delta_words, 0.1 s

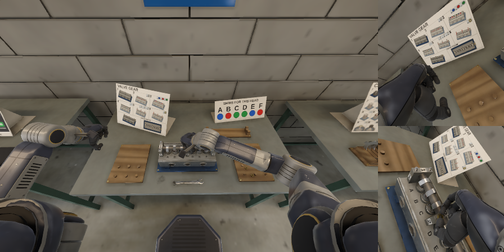R -7 592 349, 0 100 0, -59 0 80, 3, tips 18 34 106, 19 58 108, 6 45 63, -10 42 56, -22 41 51. L -401 500 336, 0 100 0, 1 0 -100, 20, tips 17 -22 106, 17 -72 108, 6 -43 74, -10 -40 66, -22 -39 60. Base. Head 0 49. Camera 742, 0 75 66, 100 0 0

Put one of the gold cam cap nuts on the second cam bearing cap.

R down 3 tipaway 0 close 3t500505497i501494497m500499500r500500500l501499501 L right 0 open 1t500500500i500499500m500500500r500500500l500500500 B500500500
